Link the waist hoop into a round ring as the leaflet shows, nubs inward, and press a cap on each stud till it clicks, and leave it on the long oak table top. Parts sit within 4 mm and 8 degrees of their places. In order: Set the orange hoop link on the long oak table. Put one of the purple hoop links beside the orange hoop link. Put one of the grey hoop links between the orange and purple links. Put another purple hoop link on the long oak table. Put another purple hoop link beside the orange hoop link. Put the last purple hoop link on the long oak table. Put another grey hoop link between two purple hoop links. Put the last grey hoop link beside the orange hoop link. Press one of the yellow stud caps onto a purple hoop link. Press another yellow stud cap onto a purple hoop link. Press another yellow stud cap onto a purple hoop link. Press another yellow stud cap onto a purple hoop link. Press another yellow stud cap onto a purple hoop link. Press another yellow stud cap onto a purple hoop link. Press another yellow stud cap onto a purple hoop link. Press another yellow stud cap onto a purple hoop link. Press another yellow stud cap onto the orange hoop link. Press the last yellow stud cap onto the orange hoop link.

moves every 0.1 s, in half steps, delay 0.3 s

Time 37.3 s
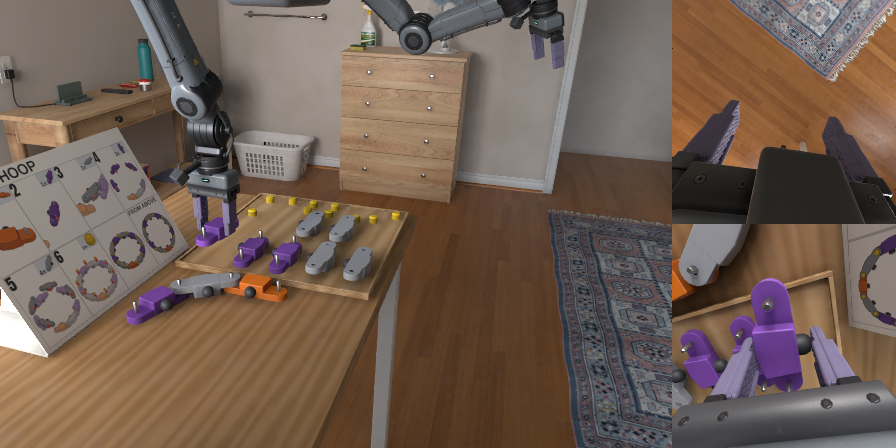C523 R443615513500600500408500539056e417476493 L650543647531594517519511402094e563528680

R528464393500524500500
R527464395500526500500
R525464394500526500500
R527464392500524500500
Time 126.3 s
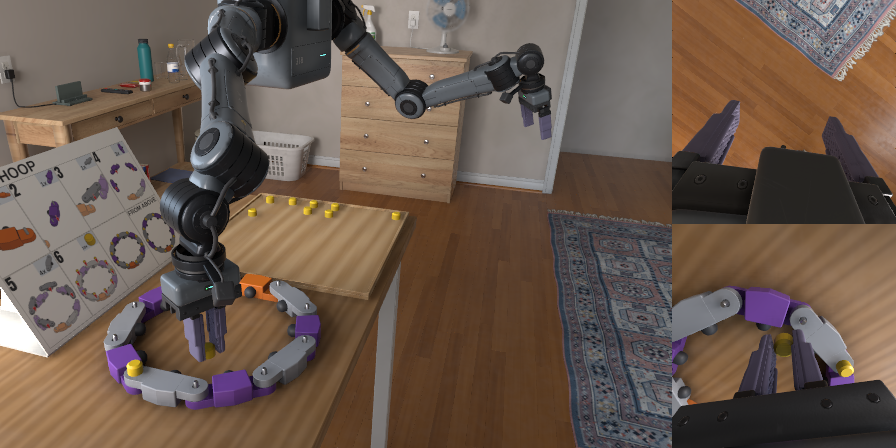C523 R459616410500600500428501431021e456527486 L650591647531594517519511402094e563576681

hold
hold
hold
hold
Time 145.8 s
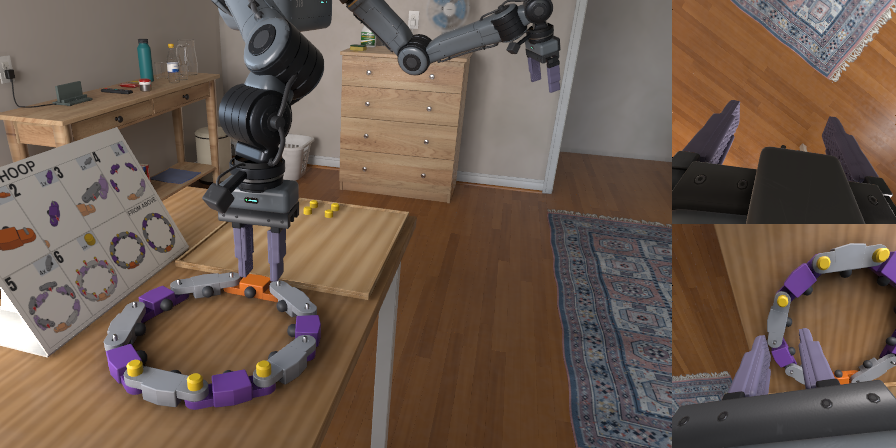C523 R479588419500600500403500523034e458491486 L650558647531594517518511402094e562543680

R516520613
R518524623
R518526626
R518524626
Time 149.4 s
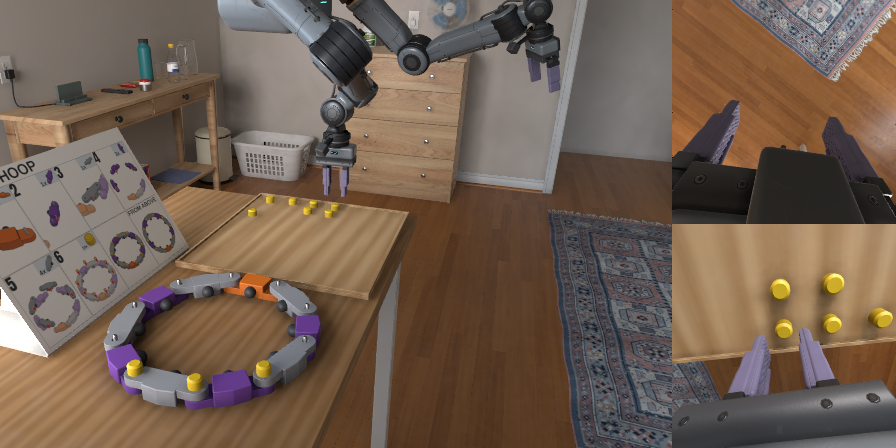C523 R504623589500600500403500523034e505525520 L650558647531594517519511402094e563543680

R500522500
R499512501
hold
hold
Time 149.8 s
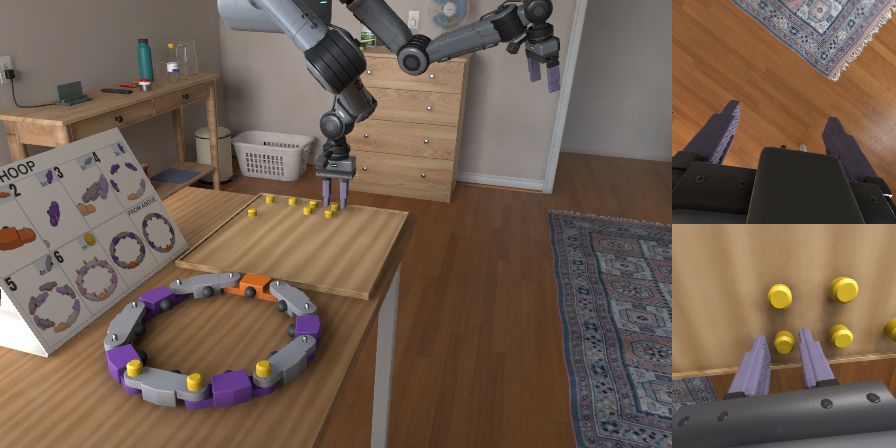C523 R504631589500600500403500523034e502530521 L650558647531594517519511402094e563543680

R501500499500500500466
hold
hold
hold
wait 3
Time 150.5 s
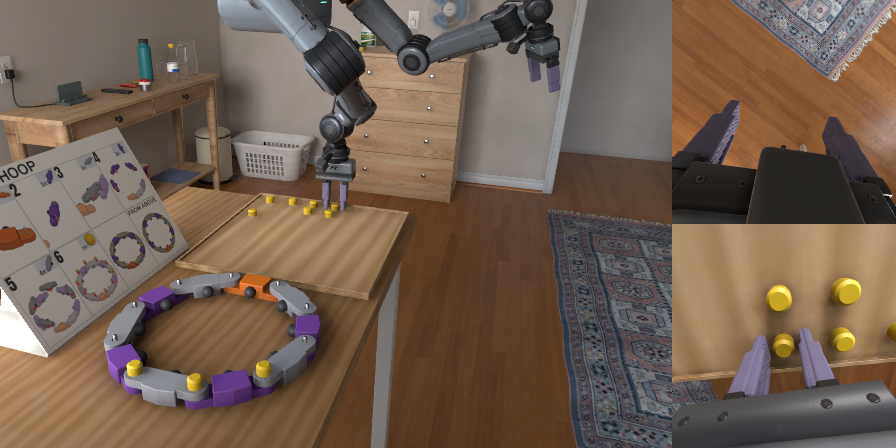C523 R504631589500600500403500522022e502530521 L650558647531594517519511402094e563543680

hold
R500484500
R500466500
R500452500
R500446497e515472493
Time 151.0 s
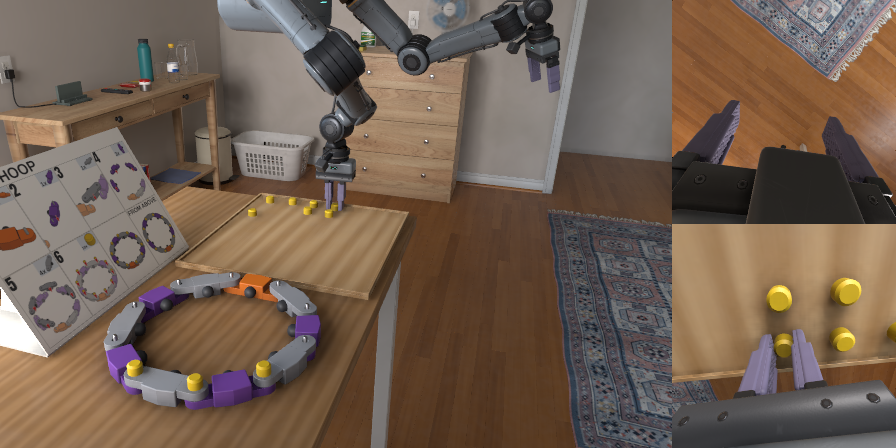C523 R504630589500600500403500523021e502529520 L650558647531594517519511402094e563543680

R500454477500508500500e501468476
R496470452500518500500
R492482422500526500500
R491488403500532500500
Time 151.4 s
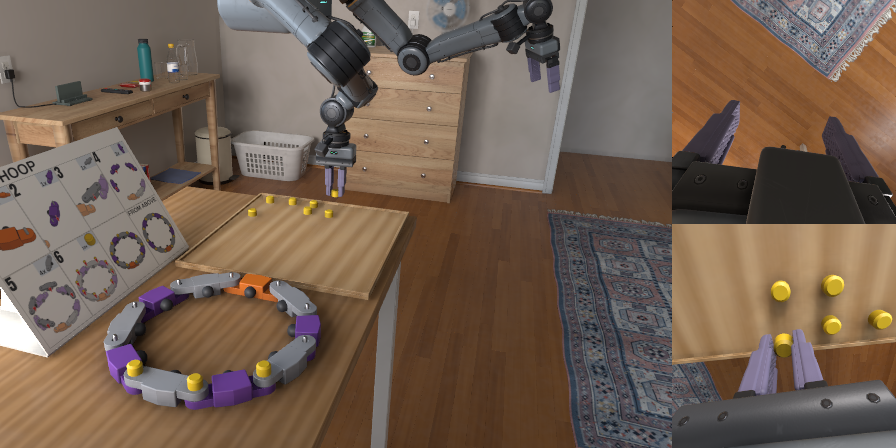C523 R504620588500600500403500523021e504525519 L650558647531594517519511402094e563543680

R493494390500538500500
R492498381500540500500e394450425
R492498378500540500500
R491498377500542500500
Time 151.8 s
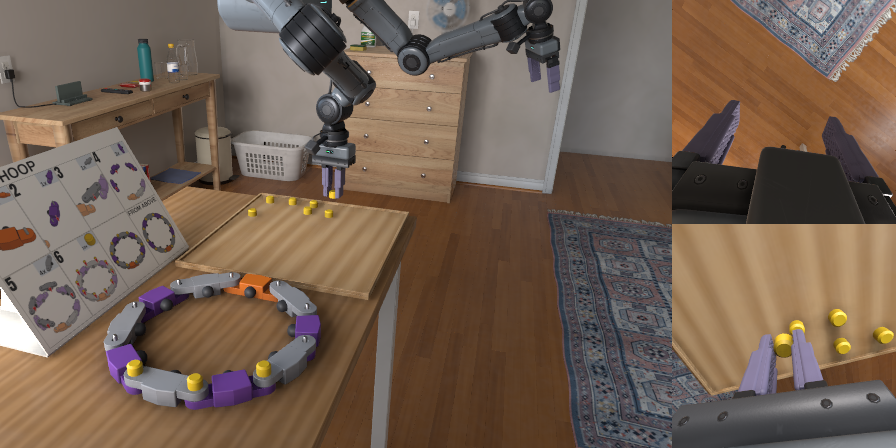C523 R503616570500600500410500544021e493518505 L650558647531594517518511402094e563543680

R491500377500542500500
R492500378500542500500
R492498378500542500500e423460484
R492498378500542500500
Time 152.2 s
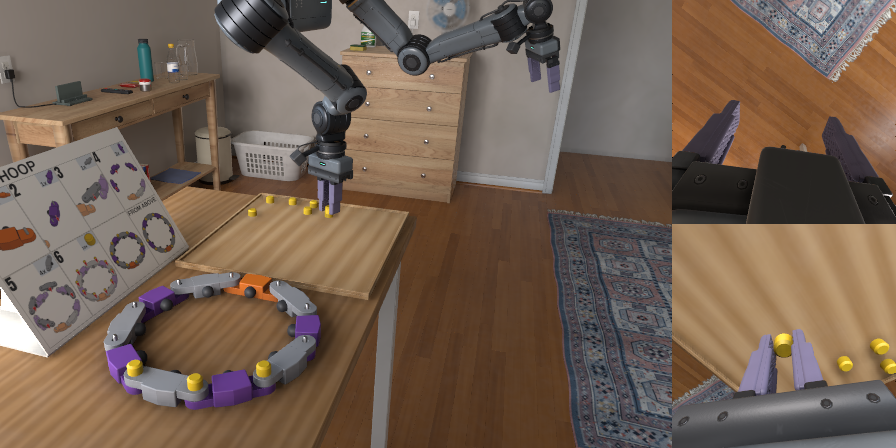C523 R501616543500600500429500570021e468507491 L650558647531594517518511402094e563543680

R492500376499542499500
R492500378499542499500
R491500380500540500500
R492498378500540500500
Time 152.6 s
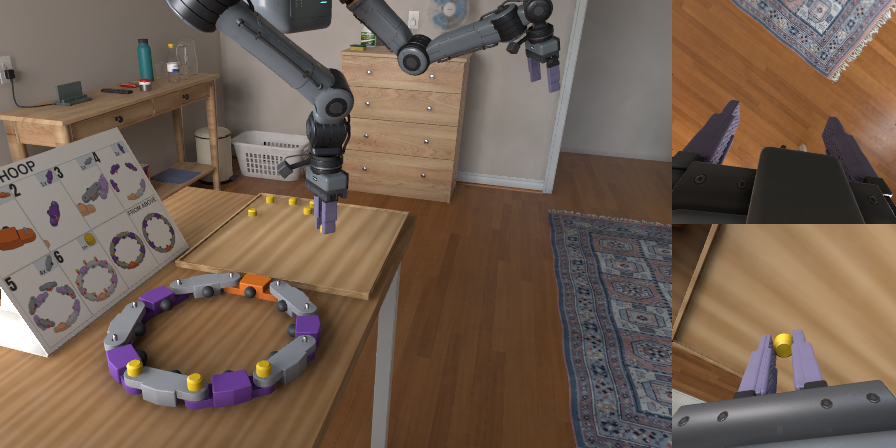C523 R499616512500600500459500591021e447498487 L650558647531594517518511402094e563543680

R491500377499542501500
R491500377499542501500
R494500380500542500500e516498498
R492500378500542500500
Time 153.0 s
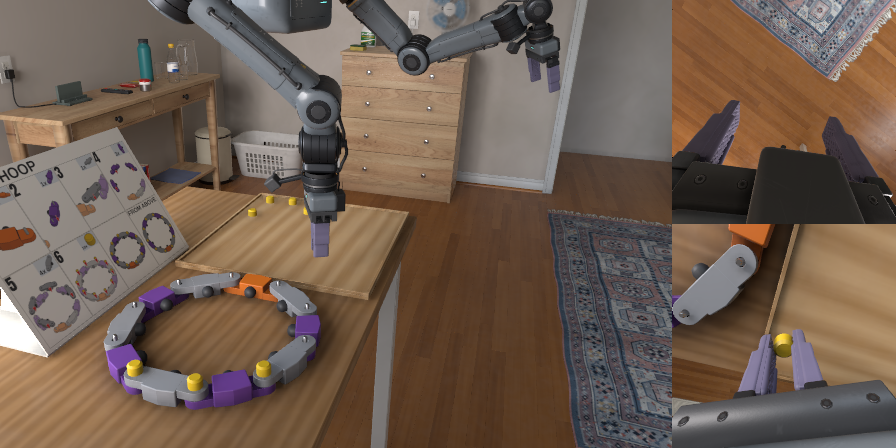C523 R497615488500600500485500599021e441496487 L650558647531594517518511402094e563543680

R492500378499540499500
R490502381497540500500
R493506393499536501500
R494512411500530500500
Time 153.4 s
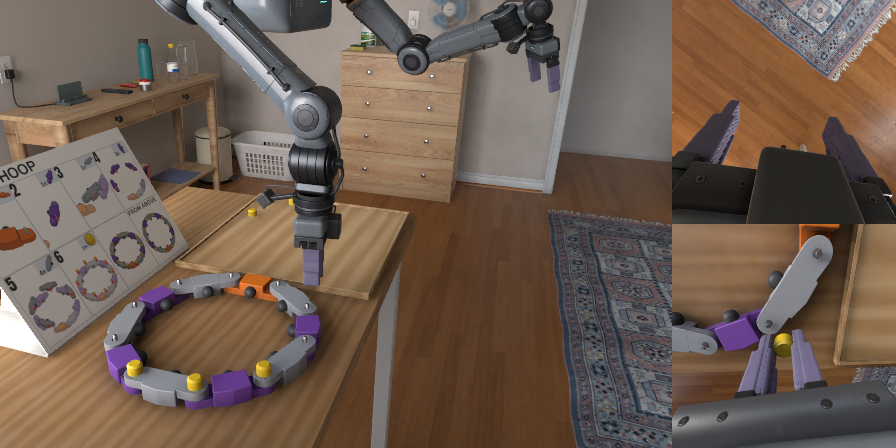C523 R495616458500600501521499598021e446498487 L650558647531594517519511402094e562543680

R498512436497522500500
R496512458497516500500
R498518479
R498522493
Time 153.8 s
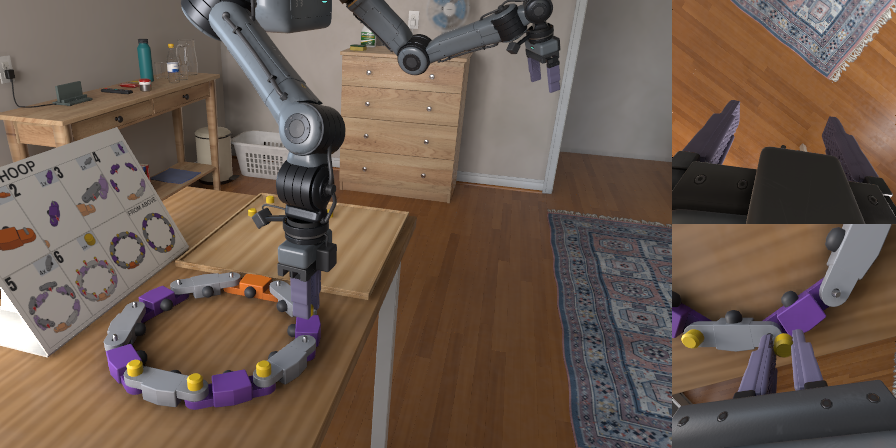C523 R493618438500600500544499590021e458504489 L650558647531594517519511402094e562543680

R500520500
R500514500
hold
hold
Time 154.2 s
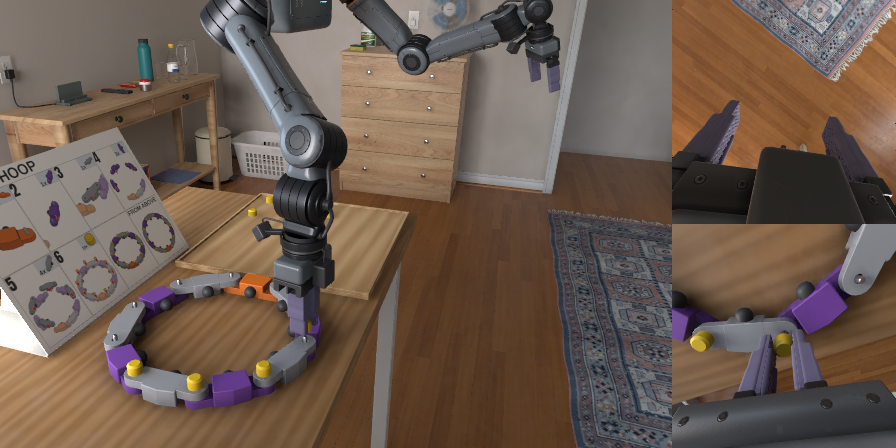C523 R493621435500600500547500588021e463508490 L650558647531594517519511402094e562543680

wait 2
R501502499
R501506499
R501510501
R501510501
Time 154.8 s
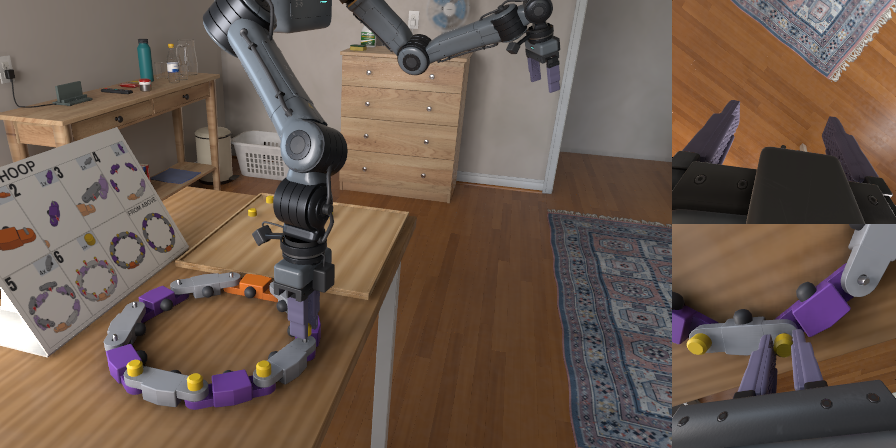C523 R493622435500600500547500589021e463510491 L650558647531594517519511402094e562543680

R500510500
R499510499
R500512500
R500512500
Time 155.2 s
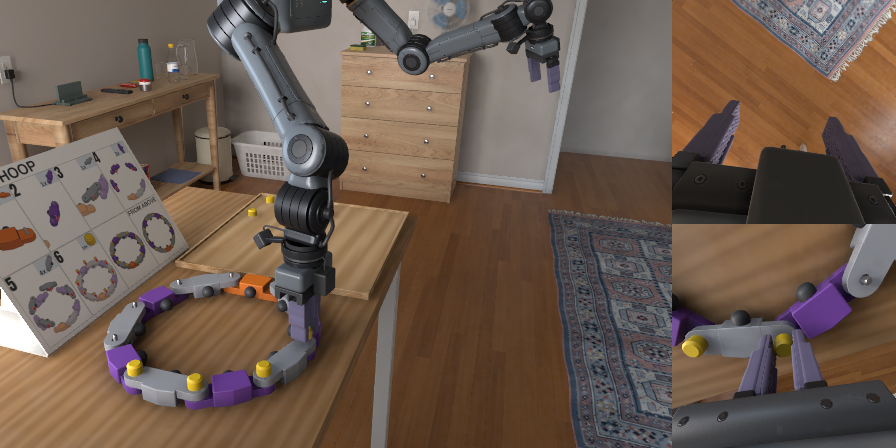C523 R493624435500600500547500589021e465511492 L650558647531594517519511402094e562543680

R500510500e509508503
R500510500e506504500
R500500503500500500500
hold
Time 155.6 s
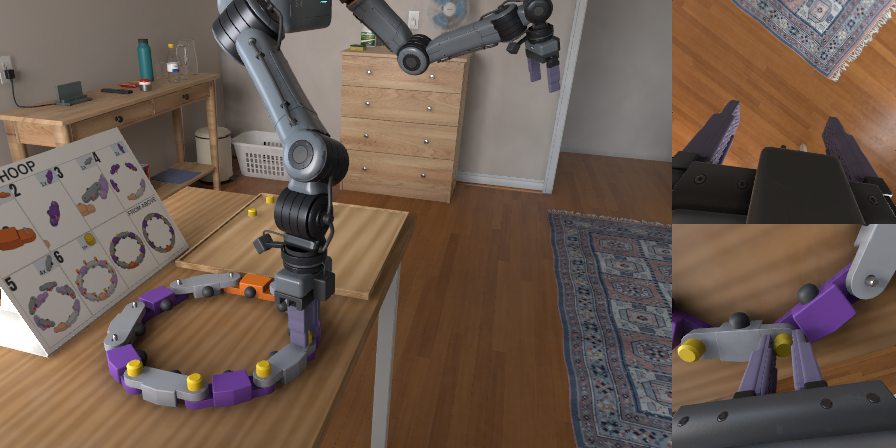C523 R493626435500600500547500588021e467514493 L650558647531594517519511402094e562543680

hold
hold
hold
hold
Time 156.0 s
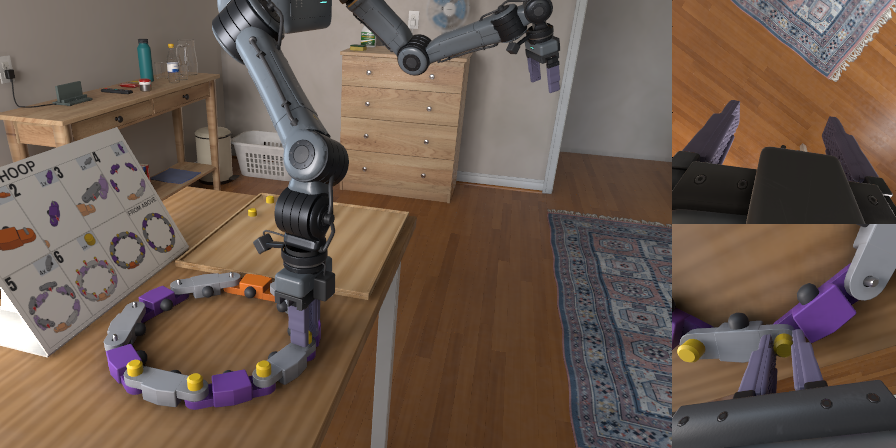C523 R493626435500600500547500589021e467513492 L650558647531594517519511402094e562543680

R500500500500500500513
hold
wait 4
R499496499
R499476499
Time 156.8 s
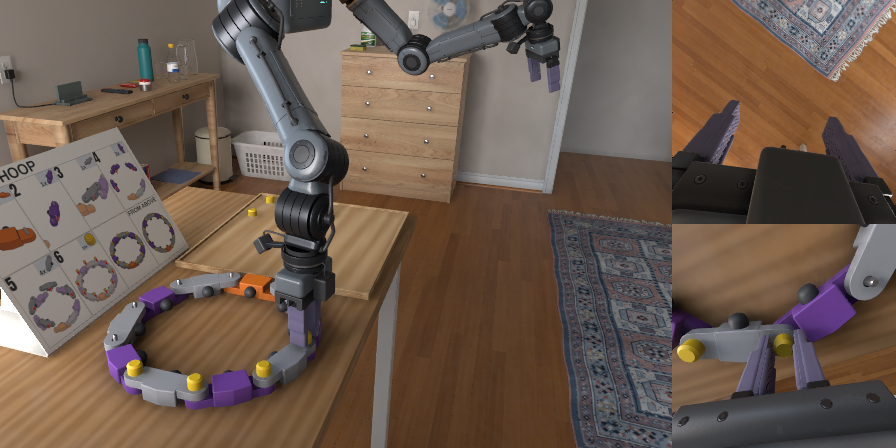C523 R493626435500600500547500589034e467513492 L650558647531594517519511402094e563543680

R501458504
R502460524500496500500
R501474551501492501500
R503484578501486501500
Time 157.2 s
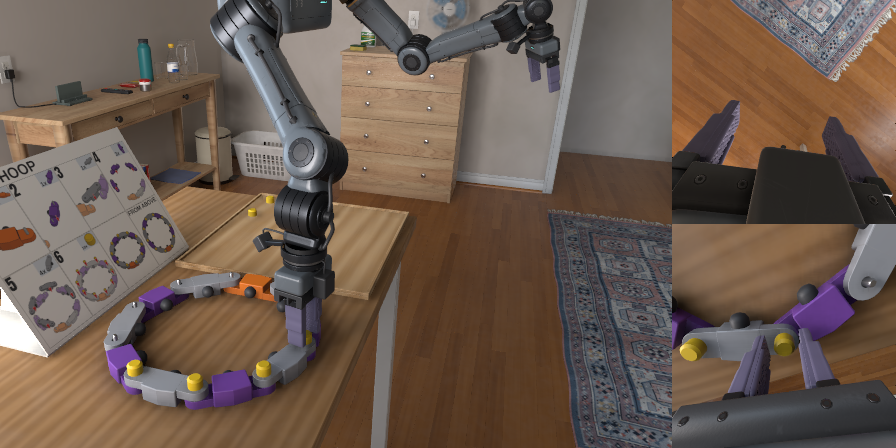C523 R493624435500600500547500589034e465511491 L650558647531594517519511402094e563543680

R504490596500482500500
R506494609500482500500
R506500617501480499500
R506502623501478499500
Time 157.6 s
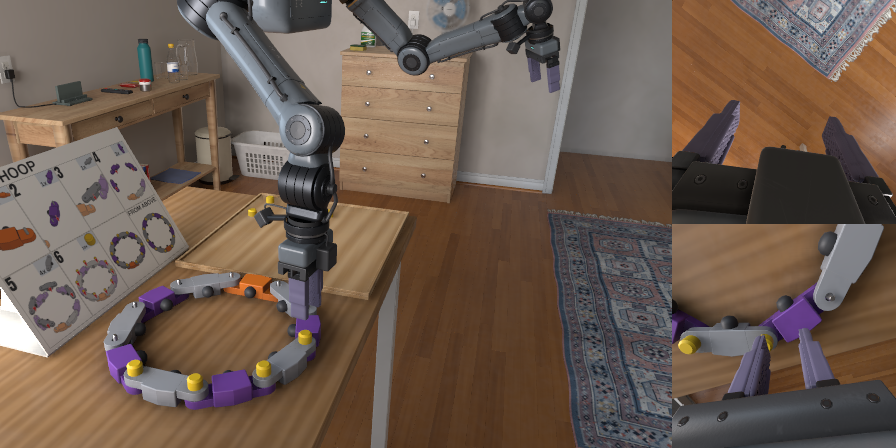C523 R493617446500600500541500591034e452501488 L650558647531594517518511402094e562543680

R505500622501478501500
R505500619501478501500
R506500620503480500500
R506500620501480499500
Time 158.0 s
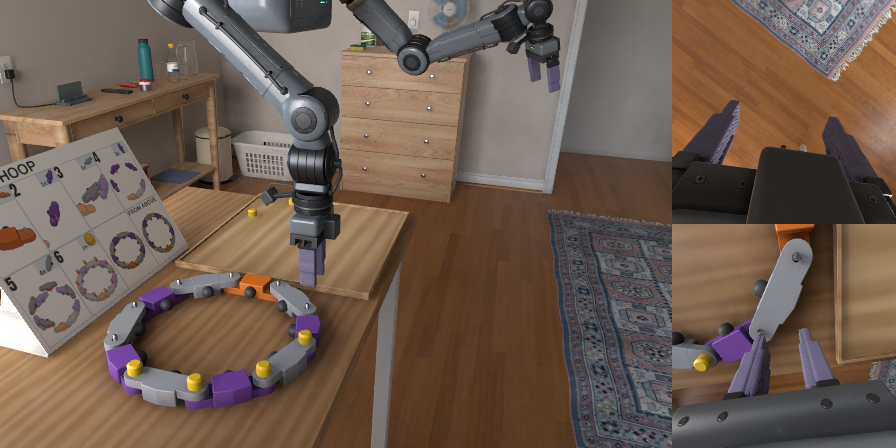C523 R495617474500600499524501597034e441498487 L650558647531594517518511402094e563543680

R505502619500480500500e520510500
R506502620501478501500e530512498
R508500619503478500500e540520502
R505500619500480500500e545526502
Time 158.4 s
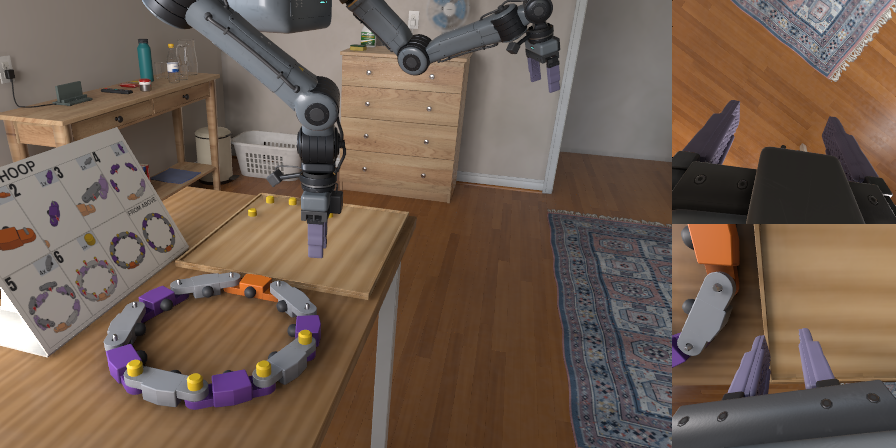C523 R496616497500600500510500599034e440499488 L650558647531594517519511402094e563543680

R505500619500480500500e558532506
R506500620500478500500e571540513
R506500620500478500500e581544520
R505500619501480501500e590548528
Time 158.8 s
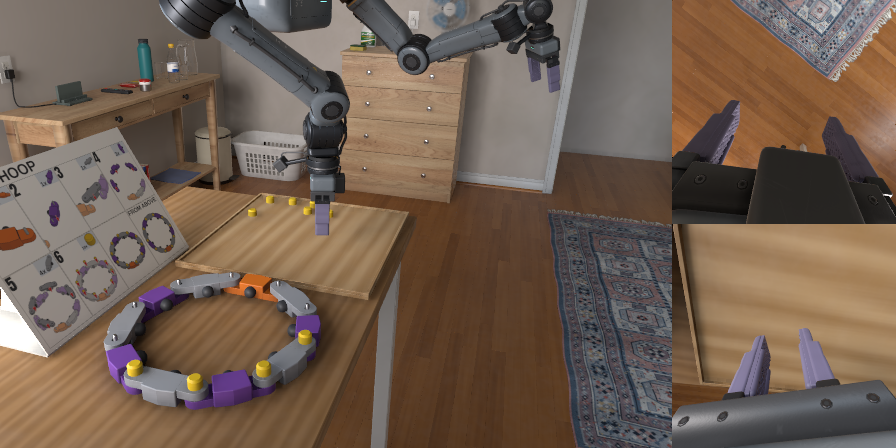C523 R497617524500600500494500600034e449503488 L650558647531594517519511402094e562543680

R505500616501480501500e595550539
R505502607500480500500e593550548
R504506596500484500500e583548552
R504512576500486500500e566540550
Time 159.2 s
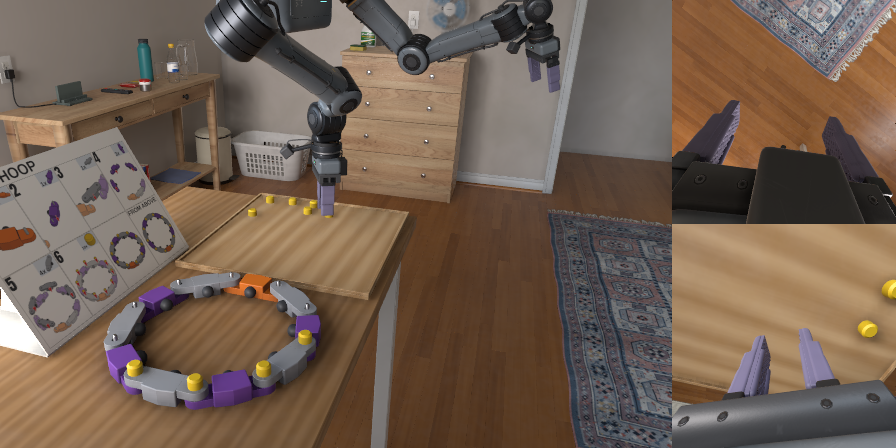C523 R499617554500600500476500597034e472515495 L650558647531594517519511402094e562543680

R501516557500490500500e546532542
R502514535500494500500
R502510521500496500500
hold
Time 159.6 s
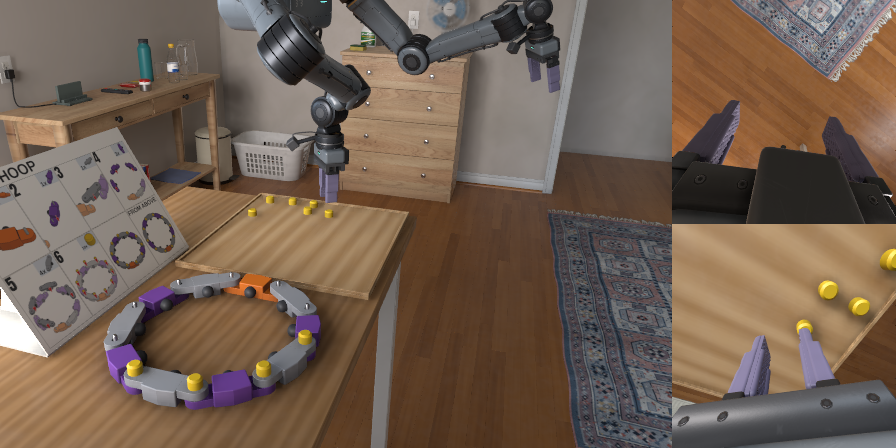C523 R500618573500600500465500593034e487525505 L650558647531594517519511402094e562543680

R500502503
hold
R500500500
R500504500
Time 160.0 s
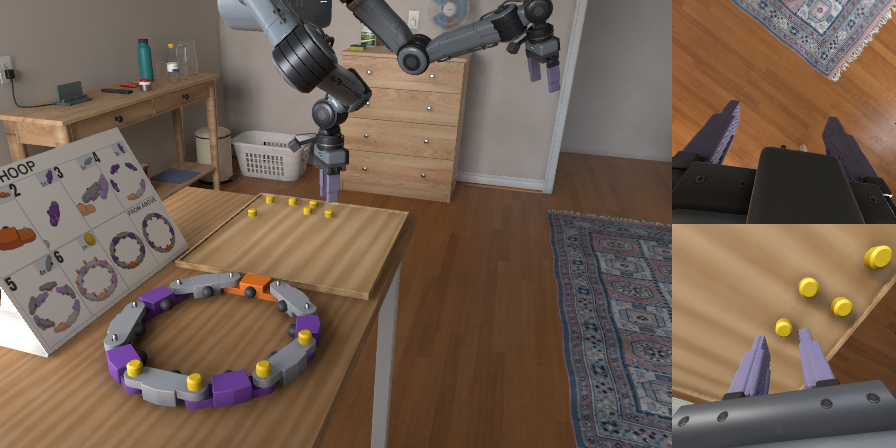C523 R500620577500600500462500593034e489526508 L650558647531594517519511402094e562543680

R500516500
R500530497
R500538500
R499538499
R500530500
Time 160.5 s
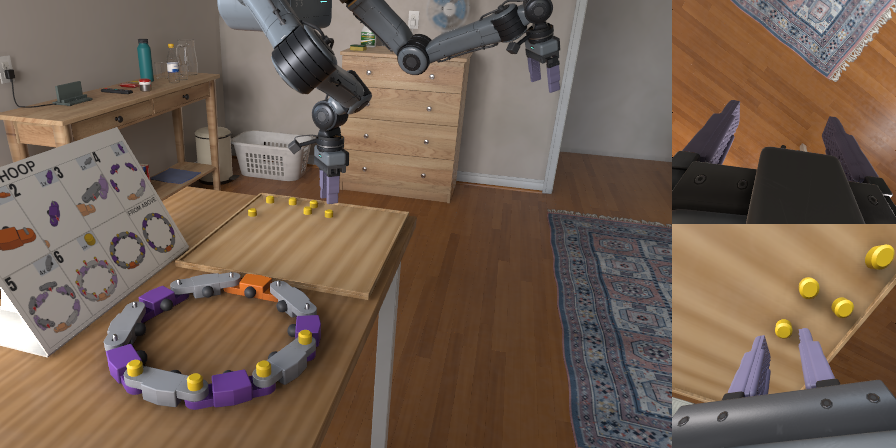C523 R500623577500600500462500593034e488528508 L650558647531594517519511402094e562543680

R500520500
R500510500
hold
hold
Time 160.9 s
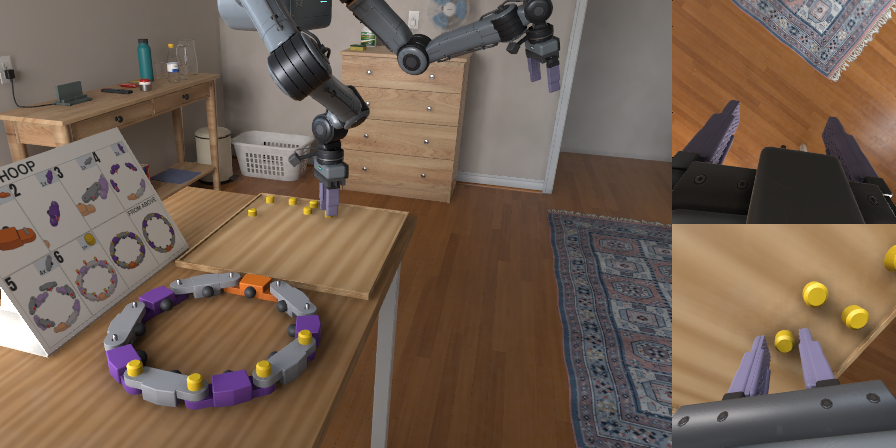C523 R500630577500600500462500593034e486531509 L650558647531594517519511402094e562543680

R500500500500500500466
hold
hold
hold
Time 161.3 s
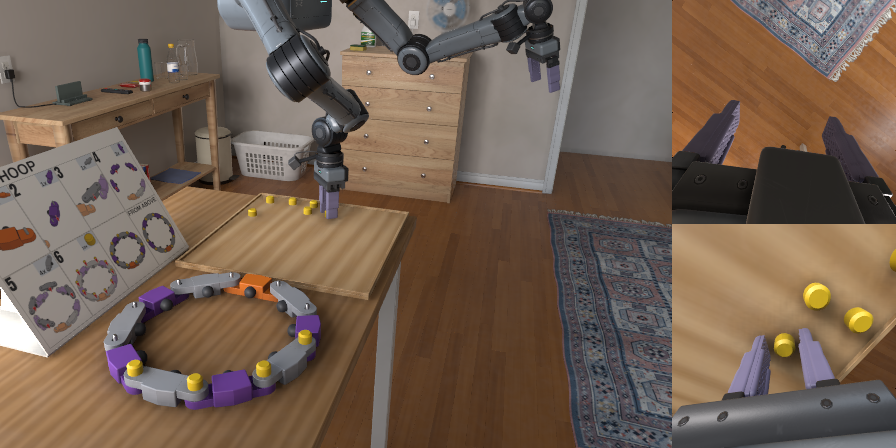C523 R500631577500600500462500593034e486531509 L650558647531594517519511402094e562543680

hold
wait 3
R500484500
R500466500
R501452499e515478493
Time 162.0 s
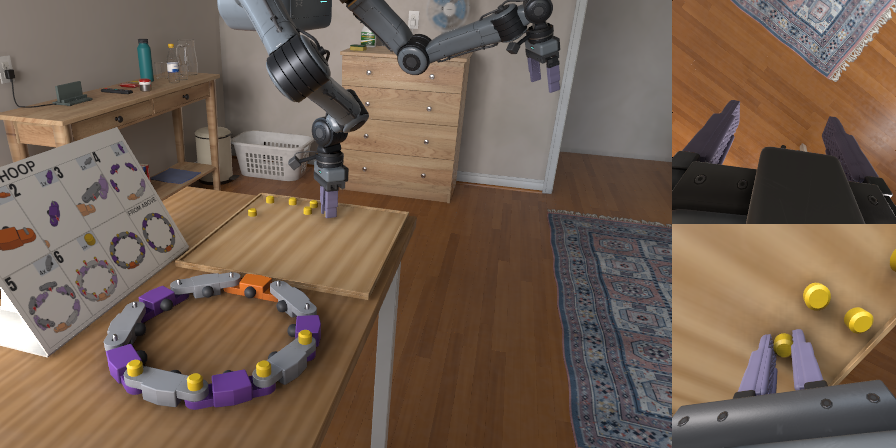C523 R500631577500600500462500593021e486531509 L650558647531594517519511402094e562543680

R500446494
R500456475500498500500
R496470449501496501500
R493482421500494503500
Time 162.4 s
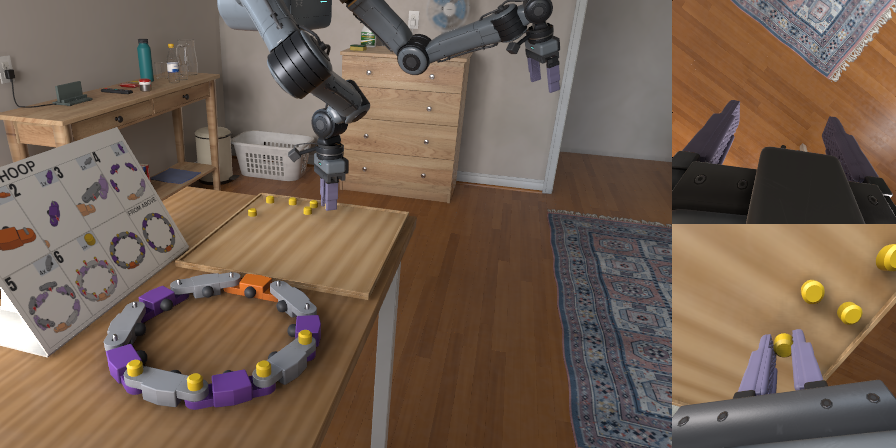C523 R500623577501600500462500593021e488527507 L650558647531594517519511402094e562543680

R494488400500494500500
R494494386500494500500e404438441
R492498376500492500500e400436451
R492498373500492500500e400444465
